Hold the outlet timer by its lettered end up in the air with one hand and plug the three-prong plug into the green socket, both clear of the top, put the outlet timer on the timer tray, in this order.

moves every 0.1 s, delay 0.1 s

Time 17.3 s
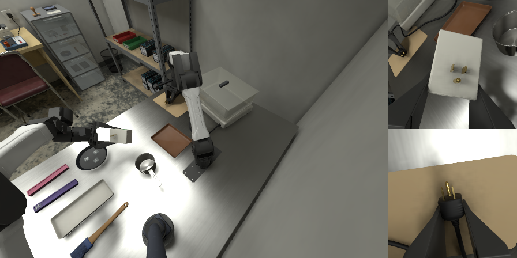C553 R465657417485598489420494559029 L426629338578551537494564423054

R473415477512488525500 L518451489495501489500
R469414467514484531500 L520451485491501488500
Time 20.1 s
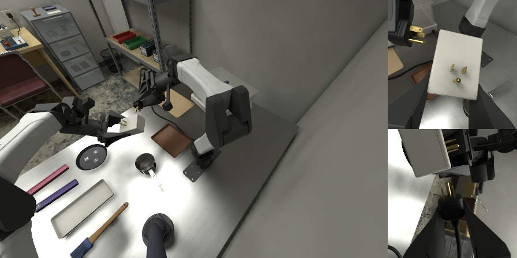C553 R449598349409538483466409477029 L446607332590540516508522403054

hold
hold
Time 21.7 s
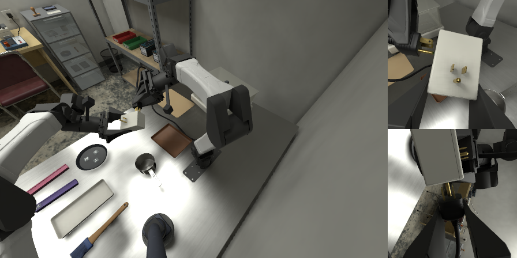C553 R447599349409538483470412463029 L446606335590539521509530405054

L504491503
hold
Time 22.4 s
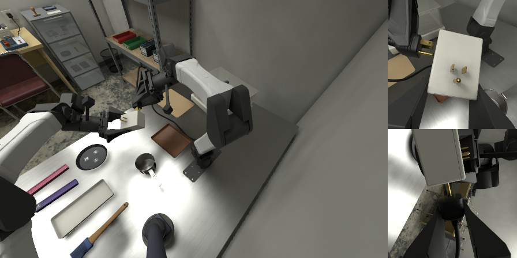C553 R447599349409539484470413462029 L446606336590539522509531405054

R498499499503499501500
hold
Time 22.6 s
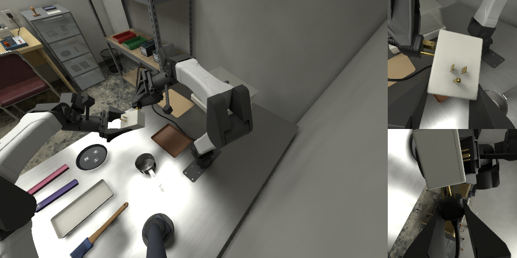C553 R447600350409539484470413461029 L446606336590538522510530405054

hold
hold
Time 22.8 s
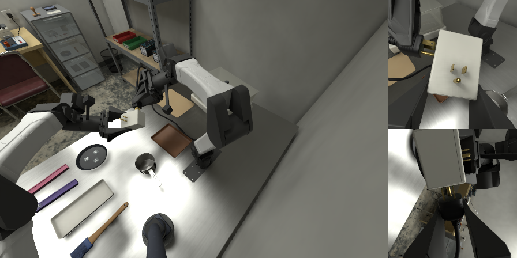C553 R447600350409539485469413461029 L446606337590538522510530405054

R500500493500498500500 L504489502500501494500
R501501490498497499500 L504490500498501494500
hold
R502502489
L504490500498501494500
hold
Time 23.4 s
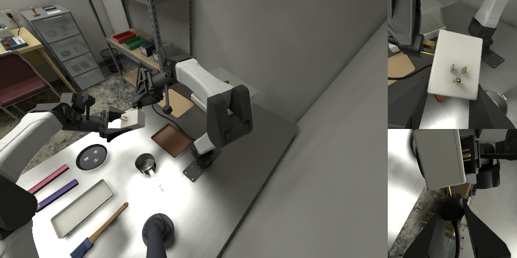C553 R447600350409539485469413461029 L446606337590539522511529405054

hold
R502503485495497498500 L504491498500502494500
R503504482494496497500 L504492497501503495500
hold
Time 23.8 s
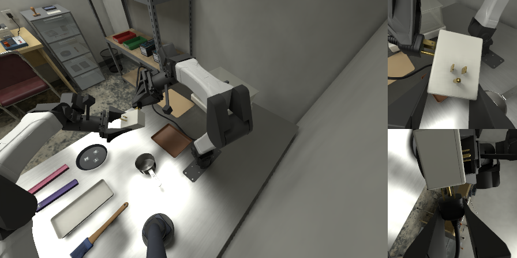C553 R447600350409539485469413461029 L446606337590539522511528405054

R503504482494496497500
hold
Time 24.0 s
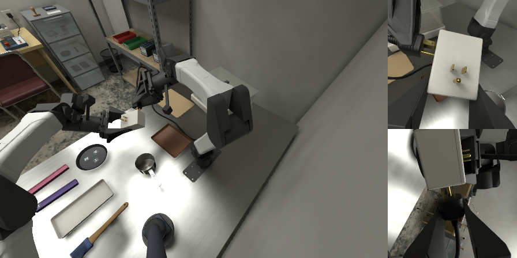C553 R447600349410540484469413461029 L446606336590539521510527404054

hold
hold
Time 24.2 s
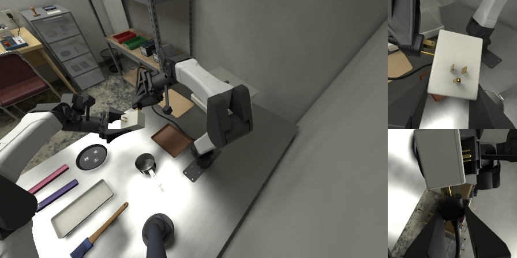C553 R447600349410540484468413462029 L446606336590539520510526404054

hold
R504503482493496497500 L504491499503503495500
R505504479492495496500 L504491498
R505505478 L504491498
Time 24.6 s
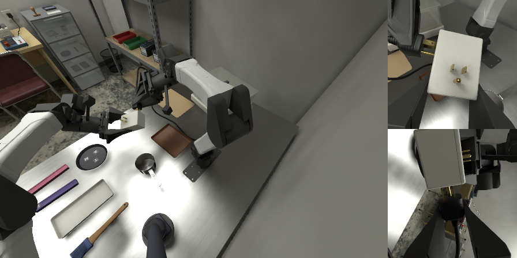C553 R447600349410540484468413462029 L446606336590539520510526404054

L504491499503503495500
hold
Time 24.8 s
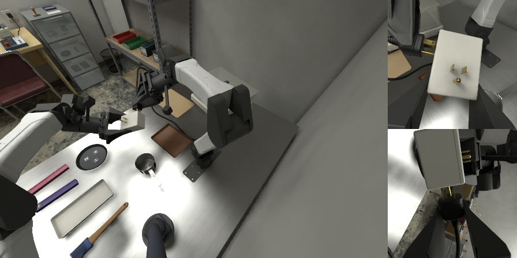C553 R447601347411541482467413464029 L446606335590539519509526404054

hold
hold
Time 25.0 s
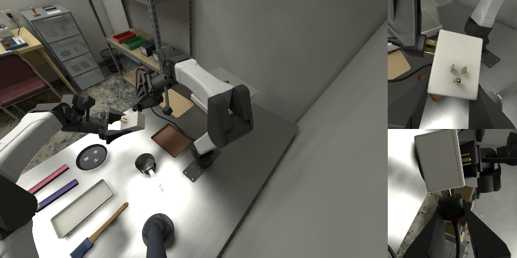C553 R447601347411541481467413464029 L446606335590539519509527404054

hold
R505501477490495499500 L496483508504499494500
R508499467484492498500 L489477515505495494500
R512498455477490497500 L482472522507492494500
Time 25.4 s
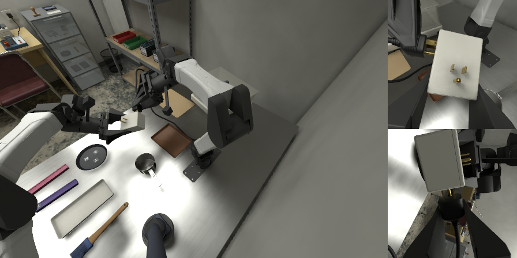C553 R447601347411541481467413464029 L446606335590539520509527404054

R516497443470487495500 L478467529508490494500
R521494432463485494500 L471464535510487494500
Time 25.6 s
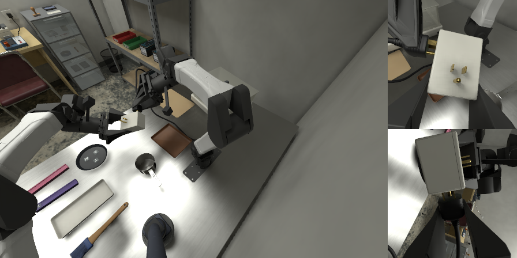C553 R447601346411542480467412465029 L445606335590539520510526404054

R525492422457483493500 L464460540511485494500
R529490414451482491500 L458456543513483494500
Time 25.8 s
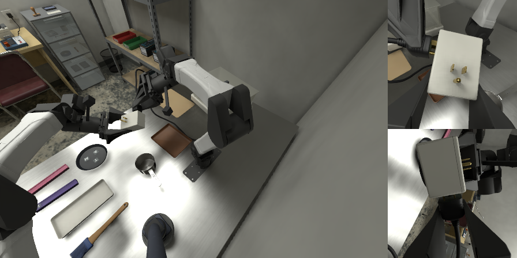C553 R447601345411542479467412466029 L445606336590539521512525404054

R532488407445481490500 L452453547514481494500
R535486402442480489500 L448450550515480494500
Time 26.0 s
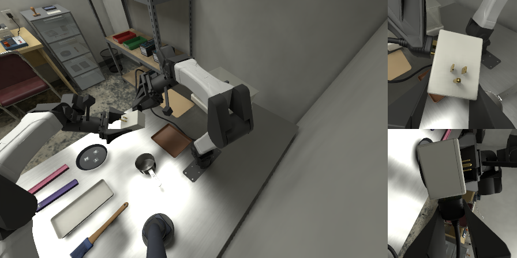C553 R447601345411541479467412466029 L445606336590539522512525404054

R537484400440479488500 L446448551516479494500
R537484400442478489500 L446449550515479494500
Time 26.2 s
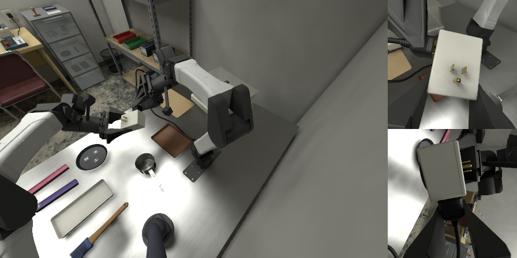C553 R447601345411541478467411468029 L444606337589539522513524404054

R537484401444478490500 L447450549515479494500
R536483401442478490500 L447448548517480495500
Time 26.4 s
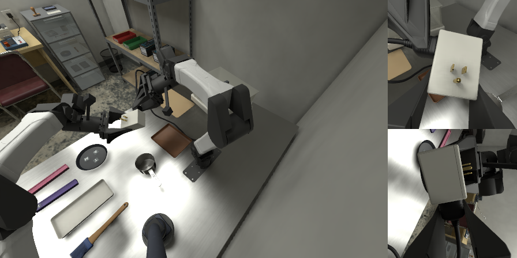C553 R448601344412541478466411469029 L444606337589539523514524404054

R537481401439479489500 L447446548521481496500
R537480400436479487500 L448443548524481496500
R538479399434480487500 L448441549527482497500
R538479399435479487500 L449442548526482497500
R537479399436478488500 L449444548525482497500
R537480399437478489500 L449444548524482496500
hold
R537480399438478489500 L450445548
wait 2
R531485412448481491500 L455458543518483498500
R524489426458484493500 L461470537513485499500
R517493444469488495500 L471477528510488499500
R509495462480492498500 L483482518507493499500
R503495482491496501500 L493485508505497498500
R497494501502500503500 L503489498502501497500
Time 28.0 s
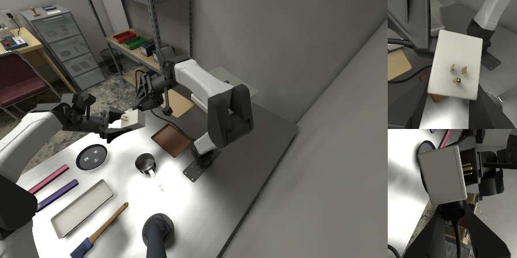C553 R448602346412542479465412468029 L446606337590538521512524404054

R494492513508503504500 L508491492501503496500
R493491519511505505500 L511492488500505496500
R494492513508503504500 L508491491501503496500
R497493505504501504500 L503490495501501497500
R497493502503501503500 L500490496
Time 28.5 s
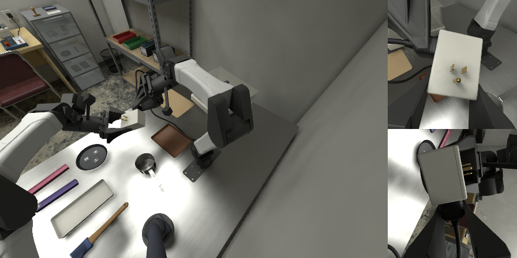C553 R448602346412542480465412467029 L446606336590538521512524404054

hold
R497492502502500504500
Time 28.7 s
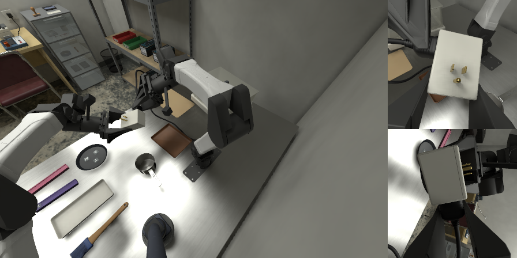C553 R448602346412542480465412467029 L446606337590538521512524404054

hold
hold
R497492502502500504531
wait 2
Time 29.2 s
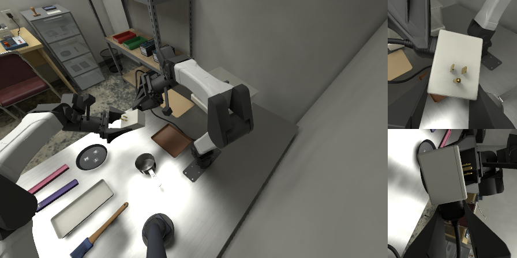C553 R447602346412542481465412467043 L446606337590538521512524404054

R498493500502500503500
hold
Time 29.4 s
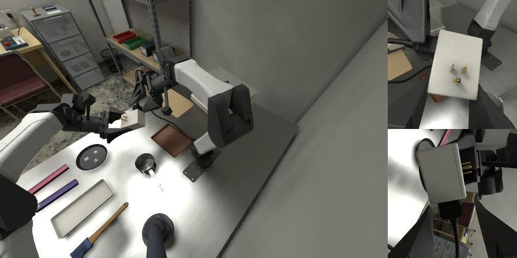C553 R447601347411542481466412467060 L446606336590538521512524404054

hold
R501494499501500502500
R510495495498498500500
R521494491496496498500 L503491497500501498500
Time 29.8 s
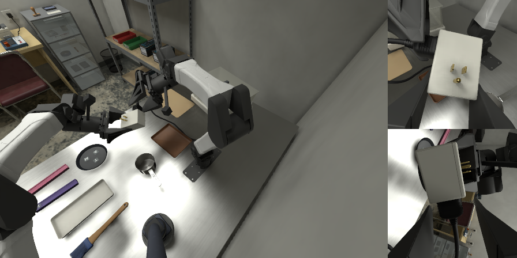C553 R447601347411542481466412467060 L446606336590538521512524404054

R531485493496497499500 L509502502497499504500
R538473501497500501500 L517515508492497511500
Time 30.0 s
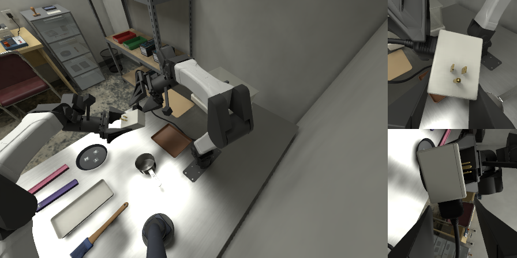C553 R448601346411542481465412467060 L446606336590538521512524404054

R538464518501507505500 L528530515489495521500
R537459533504513507500 L540542520487494530500
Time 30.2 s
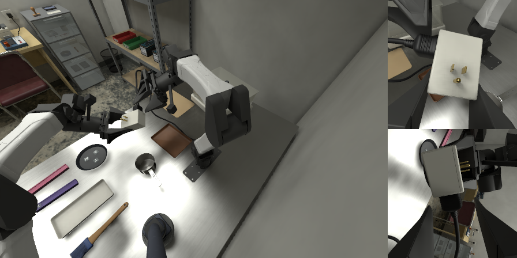C553 R453599348412543482464412468060 L446607337589540521512522403054

R536460546507518507500 L546551523488492536500
R536462553508520507500 L547558521489490539500
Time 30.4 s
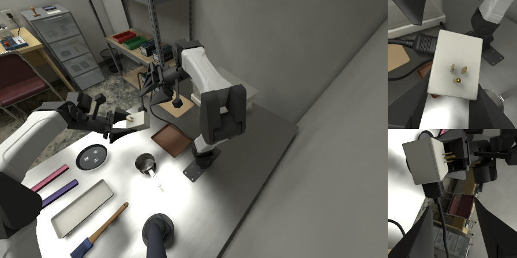C553 R460593355409542492463412469060 L453611339582553520511519403054

R538465555509520506500 L545562520491489539500
R540469552509520506500 L541564520495489537500
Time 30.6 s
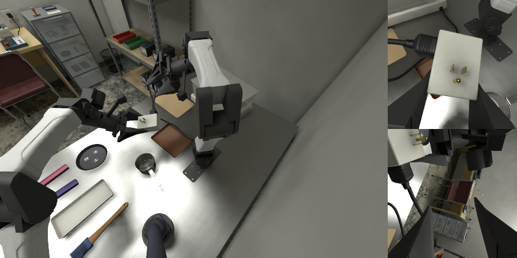C553 R464589361408540501461413470060 L459617341575564519510518402054

R536474542508517504500 L534569520497492529500
R529480529506513504500 L526574516497495521500
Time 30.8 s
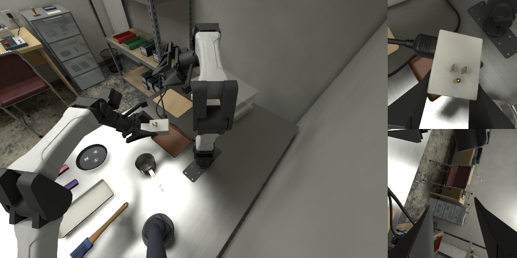C553 R472584372409538517459414470060 L469626344559578520510517402054

R518485516504507503500 L515569510496498513500
L508555508497499507500
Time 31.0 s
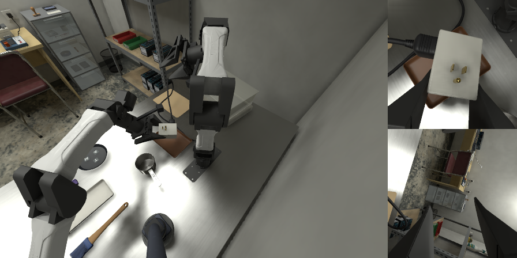C553 R476582376410537524457414471060 L472633345552583519510517402054

L503533508500500503500
L502515507
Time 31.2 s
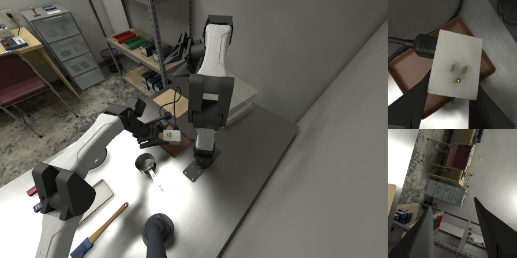C553 R478581378411536527457415471060 L474644345547587516509513401054

hold
hold
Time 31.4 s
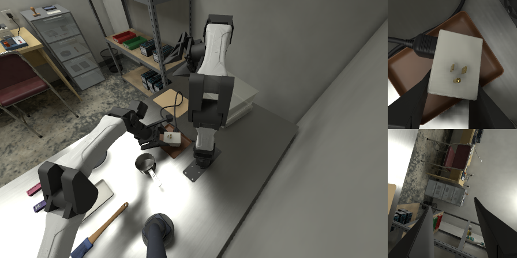C553 R478581378411536527457415471060 L474646345546587516509513401054

L503509503501501499500
L503513501500501498500
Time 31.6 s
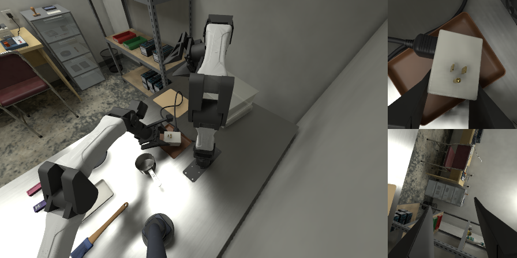C553 R478581377411536527457414471060 L474647346547587516509514401054

L504515501501502498500
L503517500
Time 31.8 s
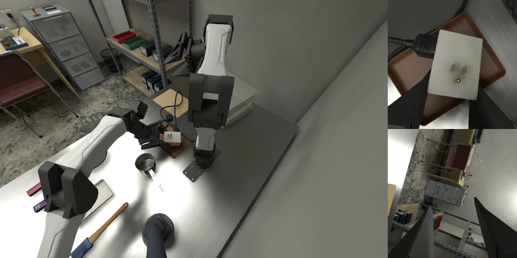C553 R478581377411536527457414471060 L474647346547587517509514401054

L503518500500502498500
L503516500500502498500
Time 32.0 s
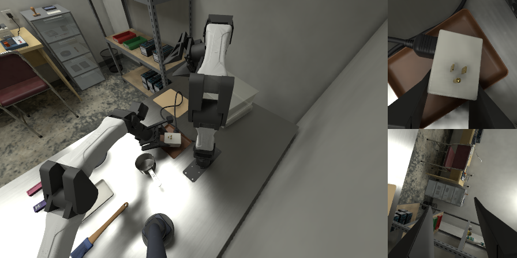C553 R478581377411536527457414471060 L474650345546587516509513401054

L501515500
hold
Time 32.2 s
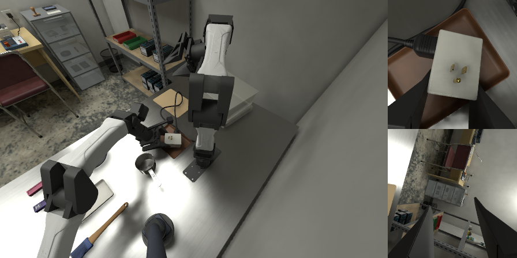C553 R478581377411536527457414471060 L475650346548586516508514401054

L500515498
hold
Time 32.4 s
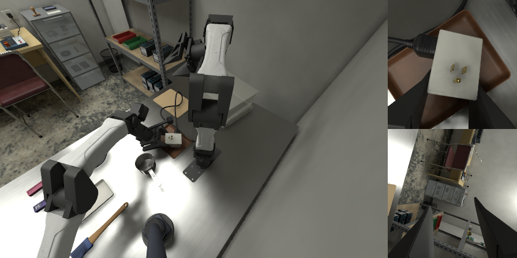C553 R478581377411536527457414471060 L475650346548586516508514401054

L500500500500500500500
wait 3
L499500500500500500510
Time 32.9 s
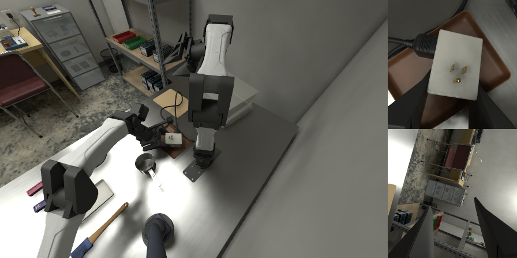C553 R478581377411536527457414471060 L475650346549586516508514401054

L499501500500500500503
L500501500500500500505
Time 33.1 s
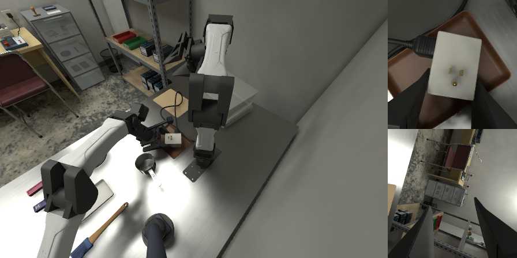C553 R478581377411536527457414471060 L475650346549586517509514401062

L500501499
L500500499
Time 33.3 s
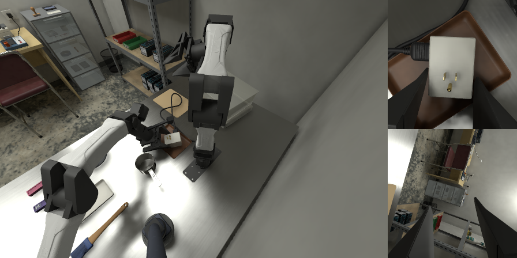C553 R478581377411536527457414471060 L475650346549586517509514401066

L497488497499501500500
L494472494500501499508
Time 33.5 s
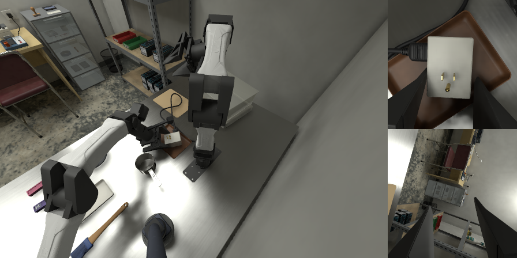C553 R478581377411536527457415471060 L475650346549586517509514401066

L490456490
L486441487
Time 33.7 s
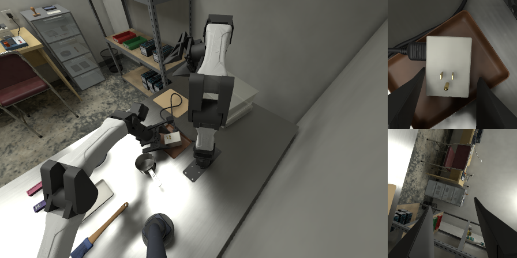C553 R478581377411536527457415471060 L474649346548586516509513401074

L479427484502502498500
L473414482
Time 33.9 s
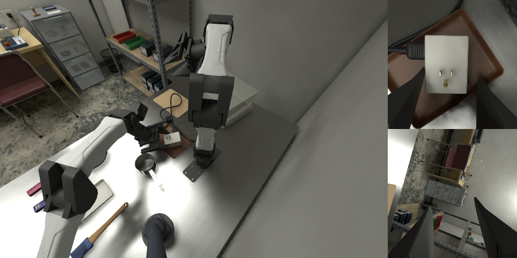C553 R478581377411536527457415471060 L472646344548587513509511401074

L470413478
L469423473502501497500
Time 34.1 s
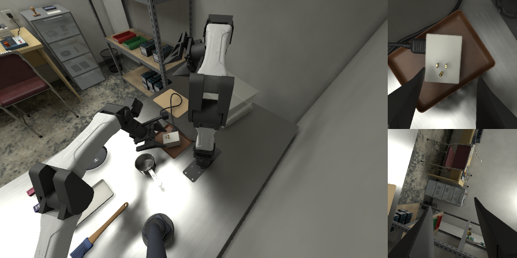C553 R478581377411536527457415471060 L469639343548587515509512401074

L474440471
L482457475500501498500
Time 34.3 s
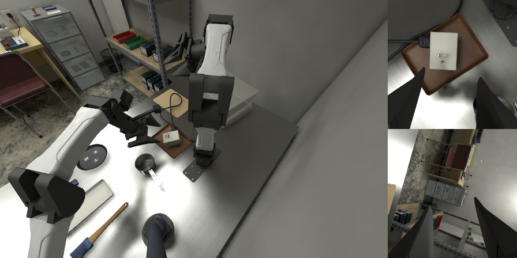C553 R478581377411536527457415471060 L464628341548586518510515402074

L490475480
hold
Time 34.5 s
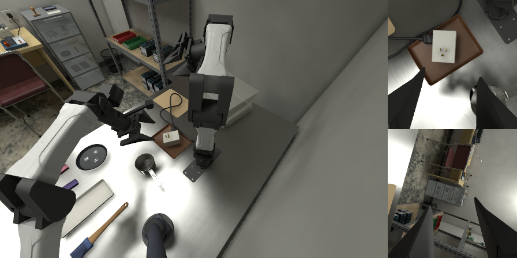C553 R478581377411536527457415471060 L461621339549585519510516402074

L498492489
hold
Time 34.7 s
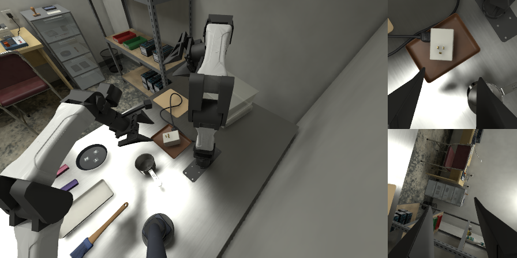C553 R478581377411536527457415471060 L461621338548586518510515402074

hold
hold
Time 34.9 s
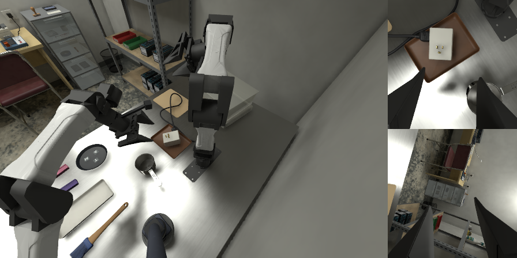C553 R478581377411536527457415471060 L461622337548586517510514401074

hold
hold
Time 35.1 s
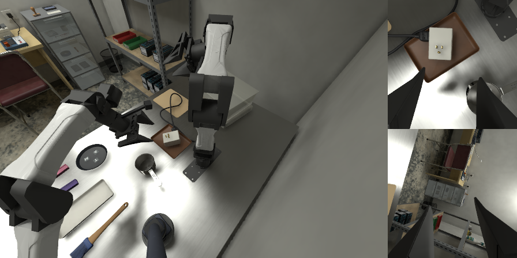C553 R478581377411536527457415471060 L461622337548586517510514401074

hold
hold
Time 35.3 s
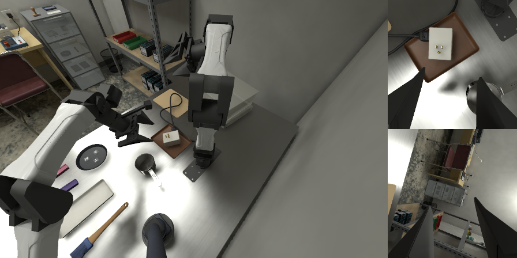C553 R478581377411536527457415471060 L461622337548586517510514401074

hold
hold
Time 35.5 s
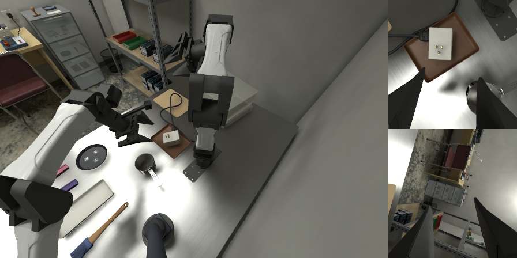C553 R478581377411536527457415471060 L461622337548586517510514401074

hold
